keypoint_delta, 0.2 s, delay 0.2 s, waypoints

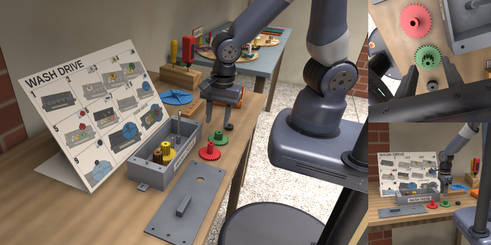R 120 413 713, 0 100 1, -92 0 40, 44. Base. Camera 493, 2 51 86, 100 -4 0

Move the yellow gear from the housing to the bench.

R429461451500499500500499501 B500500500
